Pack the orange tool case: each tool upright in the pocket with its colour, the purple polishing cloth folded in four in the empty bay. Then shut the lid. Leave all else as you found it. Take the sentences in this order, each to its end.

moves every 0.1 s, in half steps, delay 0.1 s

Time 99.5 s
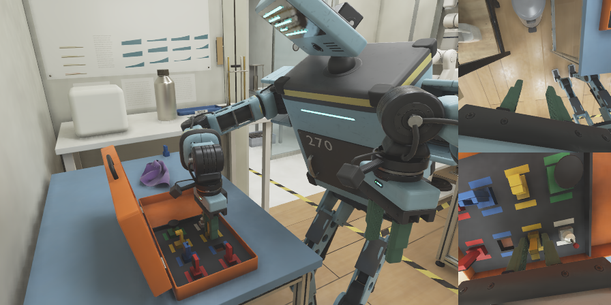C520 R484617410500600500455500590027e471566486 L558577342500600500489500599044e632533322

R500438500
R500416500502498500500
R493416517502498500503e487454509
R482436547500496500500
R470464576500496498500
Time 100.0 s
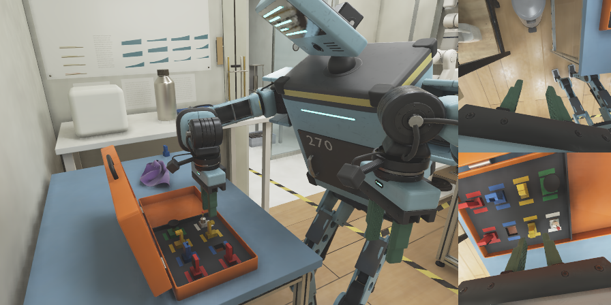C520 R483598413499600501454499589030e469558486 L558577342500600500489500599044e632533322

R463488591500496498500
R463502597
R463504597502496500500
R463504597502496500503
R463504597e512488605
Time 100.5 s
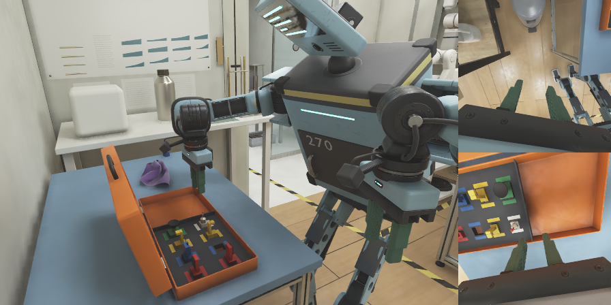C520 R474596438500600500451500587031e466556510 L558577342500600500489500599044e632533322

R463504597500496500500e518482602
R463504597
R463506597502496498500
R463504595
R461504597500498500503
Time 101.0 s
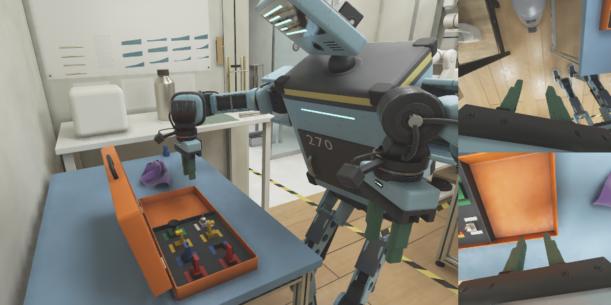C520 R463597464500600501448500585033e472552538 L558577342500600500489500599044e632533322

R461504597500496500500
R463504597
R463504597500496500500
R463504597
R463504597502496500500
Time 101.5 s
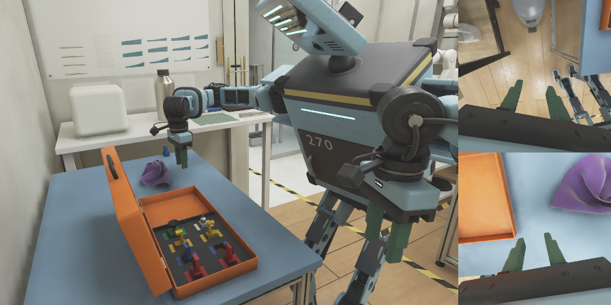C520 R453598491500600500445500584036e484547559 L558577342500600500489500599044e632533322

R461504597502496500503
R461504597
R463504597500498500504
R463504597500496500500
R463504595500496500505e528490524
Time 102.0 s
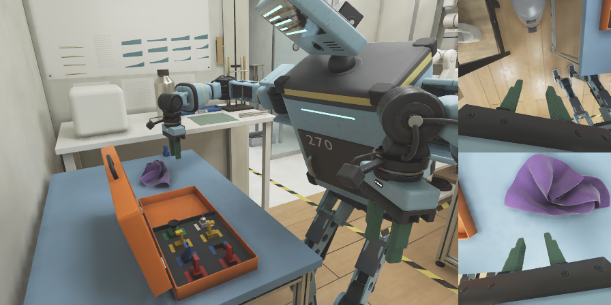C520 R443599517501600500443500582040e496540571 L558577342500600500489500599044e632533322

R463504595502496500500
R461504597
R462504599500498502500
R463504597500496502503
R463504597502496500500
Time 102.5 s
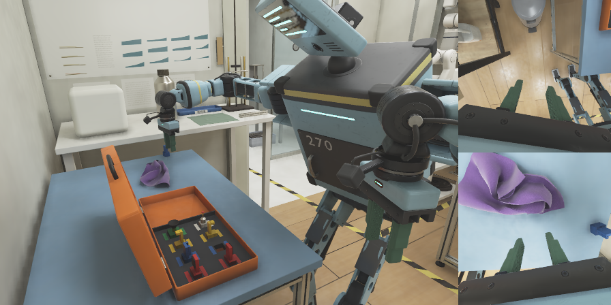C520 R432601544500600500440500580044e502537575 L558577342500600500489500599044e632533322

R461504595502496500500
R461504595
R463504595500498500500
R463504591500496500500
R468504580502496500503
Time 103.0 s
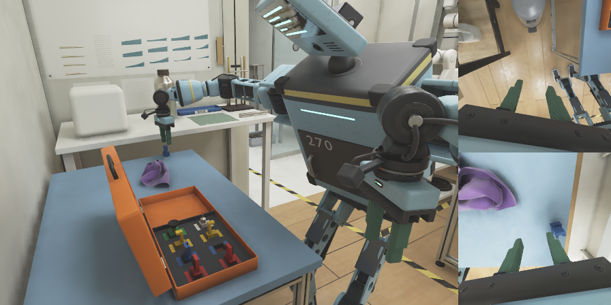C520 R422602570501600500438501578044e500538574 L558577342500600500489500599044e632533322

R475502560
R483502535
R493500514
R498500502500500502503
hold
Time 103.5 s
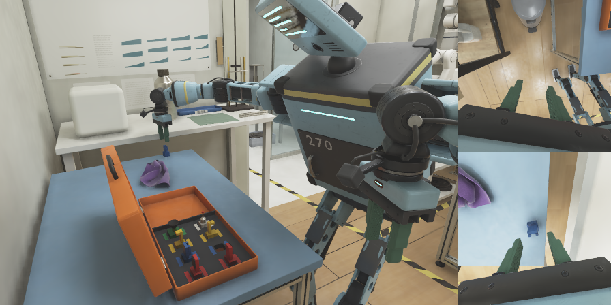C520 R418602581500600500437500577047e494542569 L558577342500600500489500599044e632533322

hold
hold
hold
R502522498
R504546496500500498500
R502560496
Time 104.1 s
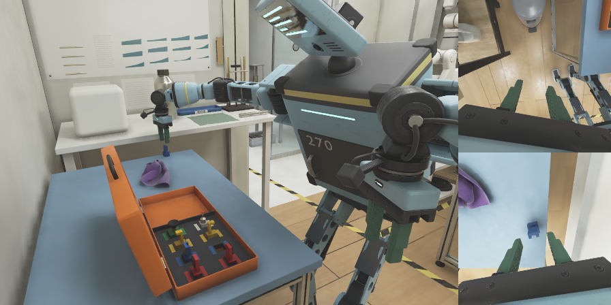C520 R418605581500600500437500577047e494542569 L558577342500600500489500599044e632533322

R500562498
R500550498
R502532500
R502516500
R500506500
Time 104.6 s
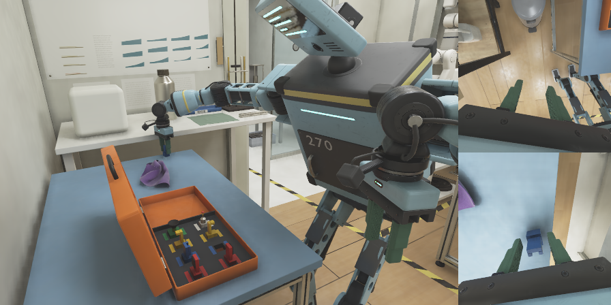C520 R418618581501600500437500577047e492545568 L558577342500600500489500599044e632533322

hold
R498498500500500500470
hold
R500500500
hold
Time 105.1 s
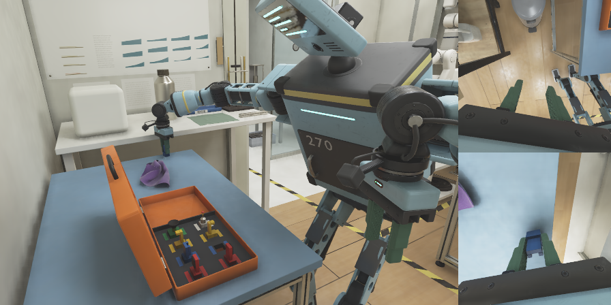C520 R418618581501600500437500577026e492546567 L558577342500600500489500599044e632533322

R500496500
R500476500
R500450498
R502424496500502500500
R505410488500504500500
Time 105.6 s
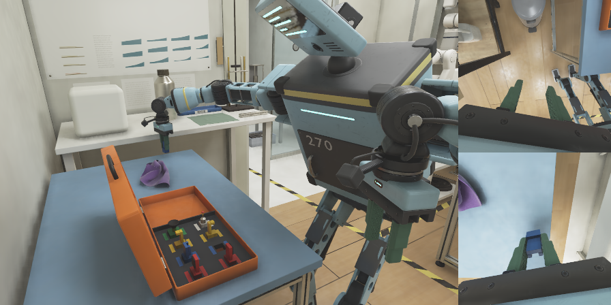C520 R418611580501600500437500578025e493544568 L558577342500600500489500599044e632533322

R515422461500504500500
R527446430500504500500
R537472411500504500500e532486524 Le500500498
R539490403
R540500399498502498500
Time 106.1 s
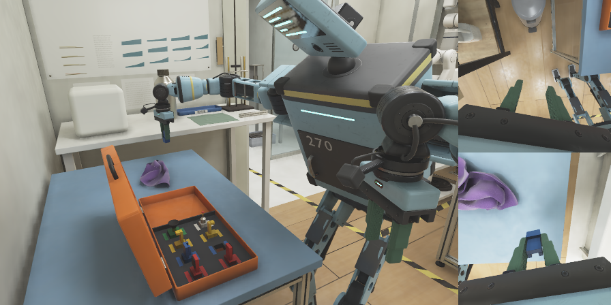C520 R425596565500600501440499580025e500538574 L558577342500600500489500599044e632533322

R540502397498504498500
R540502397498504500500
R542502397498504500500
R542502399
R540502399498502498500
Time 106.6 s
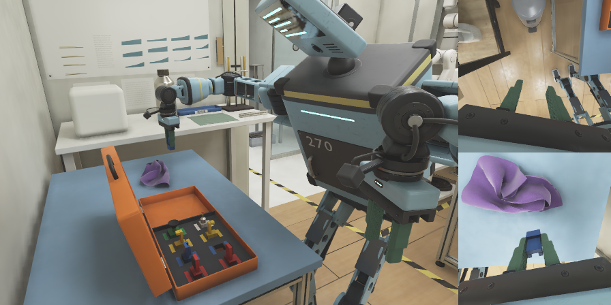C520 R435595537500600501442499582025e503536576 L558577342500600500489500599044e632533322

R540502397498504498500
R540502399500504500500
R540502399500502500500
R540500399498502500500
R540500399498504500500e455520460
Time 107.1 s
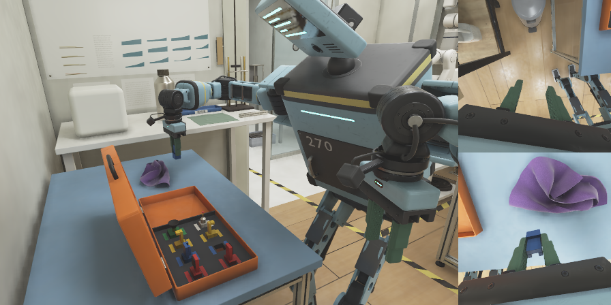C520 R446596510500600501444499583025e496540571 L558577342500600500489500599044e632533322

R540500401e451520452
R538500399500502500500e448520444
R540500401500504498500
R540498401
R540500401498504500500
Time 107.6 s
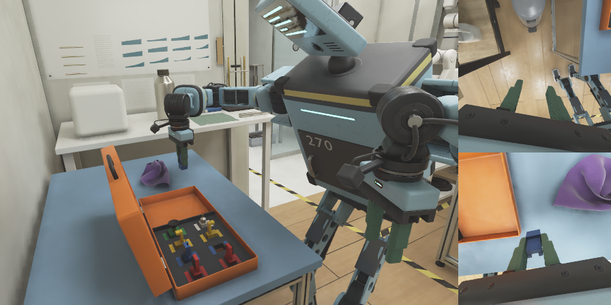C520 R457595483500600501447499585025e483546557 L558577342500600500489500599044e632533322

R540500399
R540500399500502500500
R540500401500502500500e463516407
R540500401498504500500e469510403
R538498401498504500500
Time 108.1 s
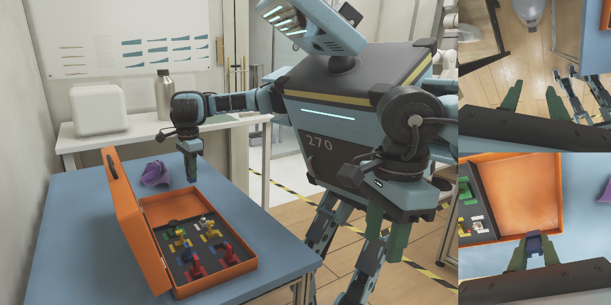C520 R467595456500600501450500586025e471553534 L558577342500600500489500599044e632532322

R540500401
R540500401500502500500
R540500401500504500500
R540500401
R540500399498504500500e508494396
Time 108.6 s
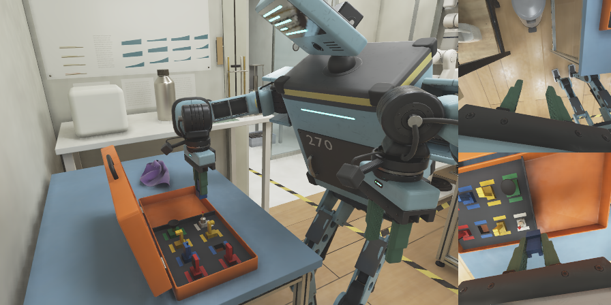C520 R478595429501600501453499588025e466556506 L558577342500600500489500599044e632532322

R540500399e510472400
R540500401498502502500e517472403
R537512405498502500500e525492408
R532528416498504500500
R520554447
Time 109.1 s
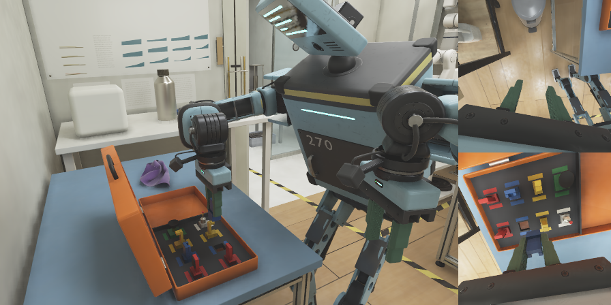C520 R489597402501600501455500589025e470552478 L558577342500600500489500599044e632532322

R507568481
R500566500
R500550502
R500526502
R500508500
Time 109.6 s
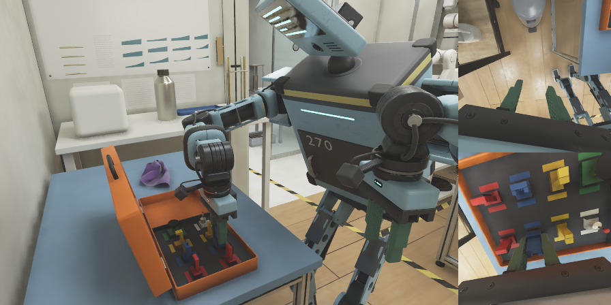C520 R491612397501600500456500590025e474560473 L558577342500600500489500599044e632533322

hold
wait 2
R500504500
R500508500
R500508502502498500500
R500506502
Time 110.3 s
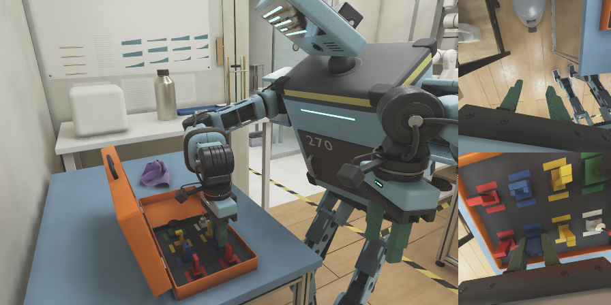C520 R490613397500600500456500590025e474561473 L558577342500600500489500599044e632533322

R500508500500500500500
R500510500
R500512500
R500510500
R500508500
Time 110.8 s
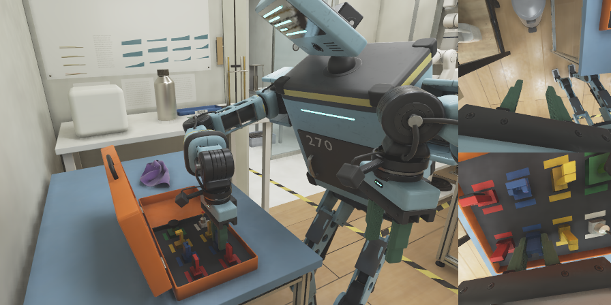C520 R490616397500600500455500589025e475562473 L558577342500600500489500599044e632533322

R500508500
hold
R500500500
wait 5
R500500500500500500510
hold
hold
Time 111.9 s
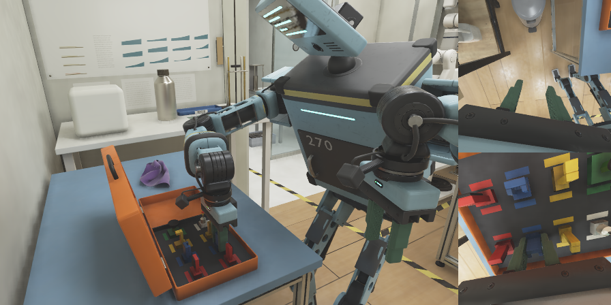C520 R490617397500600500455500589030e475563473 L558577342500600500489500599044e632533322

hold
hold
R500486500
R500466500
R500440500500498500500
R500420500500492500503
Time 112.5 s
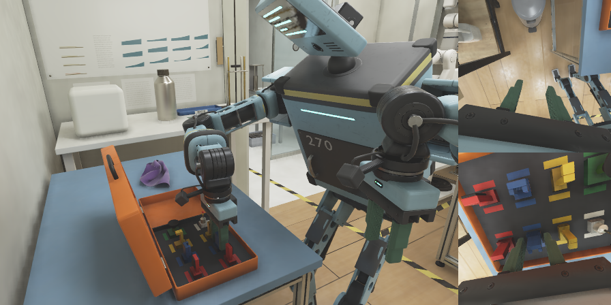C520 R490613397500600500455500589035e474562473 L558577342500600500489500599044e632533322

R495414508500484500500
R486424521500474500500
R471442542500468500500
R457454563500466500504e473470562
R450462576502466500500
